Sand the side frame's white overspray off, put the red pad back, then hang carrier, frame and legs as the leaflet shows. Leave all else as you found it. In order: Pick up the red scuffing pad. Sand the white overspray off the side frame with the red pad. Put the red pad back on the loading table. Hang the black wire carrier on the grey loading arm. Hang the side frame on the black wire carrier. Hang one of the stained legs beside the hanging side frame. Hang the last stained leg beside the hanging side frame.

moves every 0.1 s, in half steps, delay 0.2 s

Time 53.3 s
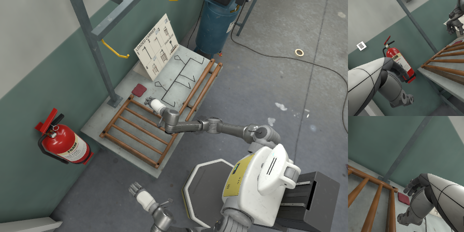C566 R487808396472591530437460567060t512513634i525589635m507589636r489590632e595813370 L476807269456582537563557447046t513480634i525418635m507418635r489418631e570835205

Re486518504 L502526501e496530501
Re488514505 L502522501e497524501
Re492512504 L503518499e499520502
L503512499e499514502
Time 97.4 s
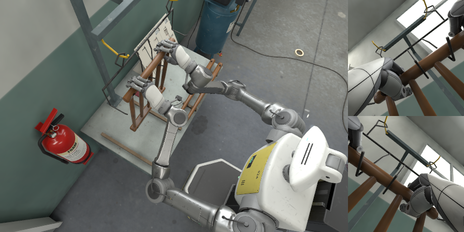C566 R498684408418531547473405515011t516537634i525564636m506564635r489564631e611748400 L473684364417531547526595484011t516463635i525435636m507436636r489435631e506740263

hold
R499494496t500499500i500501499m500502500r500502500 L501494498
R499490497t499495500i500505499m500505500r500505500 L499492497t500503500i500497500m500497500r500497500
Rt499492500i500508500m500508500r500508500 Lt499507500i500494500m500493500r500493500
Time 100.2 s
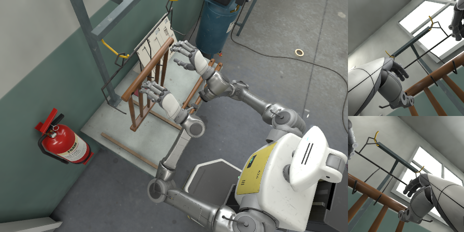C566 R517678399417529548480405522046t514522634i525583635m506584635r489584631e616750401 L489678351418532547527595484052t513483634i525415635m507415635r489415631e508742264

R534526500475516526500e490560432 L482526438497500495500
R535530503476516524500 L481528433497500495500
R536532507474518523500 L481528435497500495500e496522432
R536534511474518523500 L481528435497498495500e497518430
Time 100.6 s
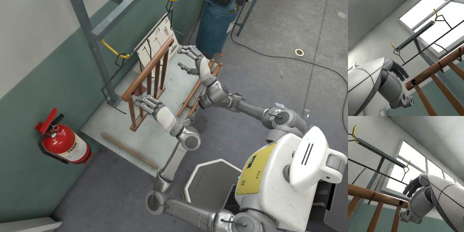C566 R525685399418522554503409541048t513519634i525582635m506583635r489583631e615766384 L484685337419536547531593481052t513483634i525415635m507415635r489415631e506749249

R536534513473518521500 L481528435497498495500
R536538518471518518500 L480528437497500495500
R538540520471518518500 L480528437497500495500
R539540523471518518500e499524451 L482530438495498494500e509514425
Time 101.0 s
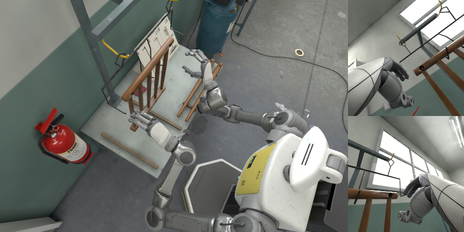C566 R533693403422521559523422558048t513519634i525582635m506583635r489583631e614775370 L480692323421540546535592480052t513483634i525415635m507415635r489415631e507753233

R538542527470520516500e503514476 L484532438495498494500e510512421
R537544528470520516500e507506492 L483534440497500495500e516512421
R538546531470520516500e504508487 L483534440497500495500e521512421
R538548533469520513500e506504495 L485536441495500494500e525510422
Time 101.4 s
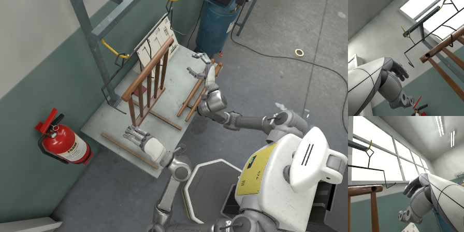C566 R541702409428524565541440568048t513519634i525582635m506583635r489583631e615778363 L475699310423544545538590477052t513483634i525415635m507415635r489415631e510756216

R538548533469520513500e503502497 L485538441496498492500e528508423
R537550535469520513500e502502494 L484540443498498493500e530506424
R537552535469520511500e505500504 L486540445497500495500
R537552537469520511500e503502499 L486542445495500494500
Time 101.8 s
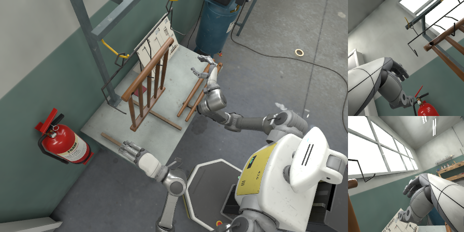C566 R549713416434532568556461573048t513519634i525582635m506583635r489583631e617780362 L472708297425549543543587475052t513483634i525415635m507415635r489415631e516758199

R537552537469518513500e495504484 L488544446495500494500
R537554537469520513500e489506476 L487546448496500492500
R537554537469520511500e488504477 L487546448496498492500
R537558537469520511500e488504479 L488546450496498492500
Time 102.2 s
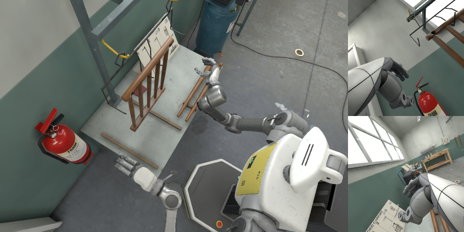C566 R557726424440542568569485570048t513519634i525582635m506583635r489583631e617781359 L468718285427554542547584472052t513483634i525415635m507415635r489415631e525758182

R539560537469520513500e487504481 L490548453495500494500
R539560537469520513500e486502483 L490550453495500494500
R539560537471520514500e488500486 L492550453496500492500
R539564535471520514500e489500488 L492550453496498492500
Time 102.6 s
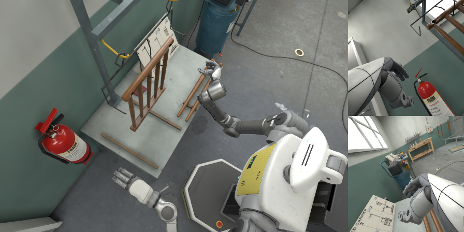C566 R565739432445552565579508561048t513519634i525582635m506583635r489583631e615782355 L466729274430559541551581470052t513483634i525415635m507415635r489415631e535757169

R539564535471520514500e490498493 L492550453496498492500
R539566535471520514500e489498494 L490552453496500492500
R540568533471520514500e489498496 L492550453495500494500
R540568533471520514500e489496501 L492552453494500494500
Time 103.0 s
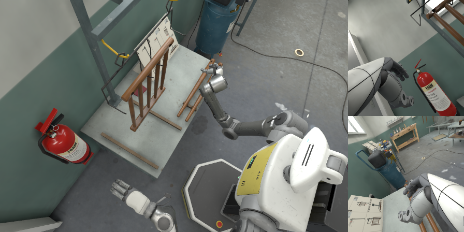C566 R572752439447559561584526547048t513519634i525582635m506583635r489583631e614782353 L464739265433564539555577468052t513483634i525415635m507415635r489415631e542756162

R540570532471520514500e491496503 L491550455496500492500
R543572530472520516500e492496504 L492544460498498493500
R543574530472520516500e496496507 L494538467497498495500
R542574528472520516500e497496510 L495526475497500497500
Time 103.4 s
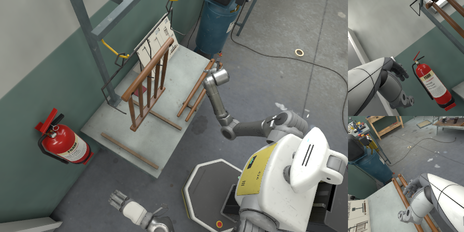C566 R582770447448566554585547524048t513519634i525582635m506583635r489583631e612781352 L461752254437569537560573466052t513483634i525415635m507415635r489415631e553754154

R542576526472518516500 L497518482497500497500
R545578525472518516500 L501508490
R545578523471518518500
R544578520473518519500 L502498501
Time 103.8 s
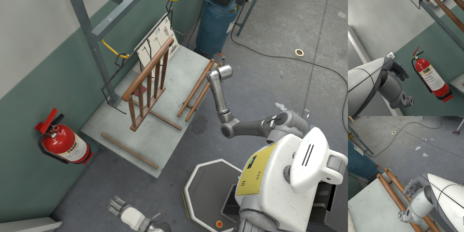C566 R591788452447570547580560500048t513519634i525582635m506583635r489583631e612781355 L460757250439571535561571465052t513483634i525415635m507415635r489415631e556753152

R545578518473518519500e511496524
R543576516473516519500e516496528
R541572515474514517500
R532558510479510512500
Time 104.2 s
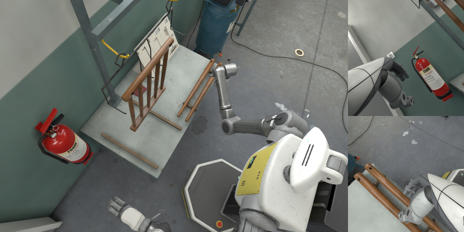C566 R600805456441571540568569477048t513519634i525582635m506583635r489583631e614780359 L460757250439571535561571465052t513483634i525415635m507415635r489415631e556753152

R523540507484508510500
R512520502
hold
R503498499
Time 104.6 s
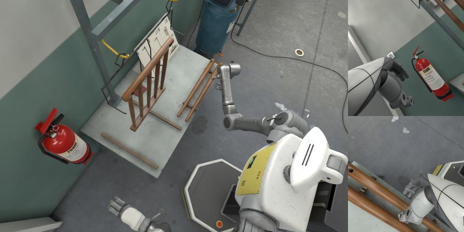C566 R604815458438570535561571465048t513519634i525582635m506583635r489583631e615778364 L460757250439571535561571465052t513483634i525415635m507415635r489415631e556753152

R502498501
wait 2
R502500501 L502498501
R501500503 L503498503
R501500503
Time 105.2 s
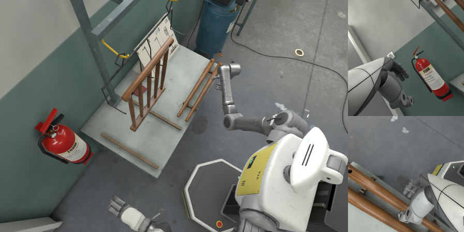C566 R605815458438571535561571465048t513519634i525582635m506583635r489583631e616778364 L460757250439571535561571465052t513483634i525415635m507415635r489415631e556753153

hold
hold
R495516503497500495500
R486534504493500487500
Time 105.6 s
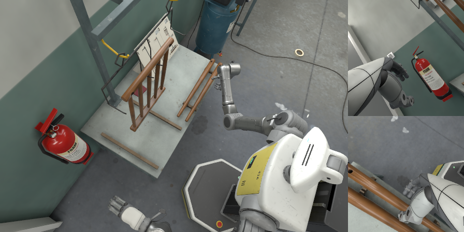C566 R605815458438571535561571465048t513519634i525582635m506583635r489583631e616778364 L460757250439571535561571465052t513483634i525415635m507415635r489415631e556753153

R479548508490500484500
R476554509491500482500
R476550509493502487500
R478542510497502495500
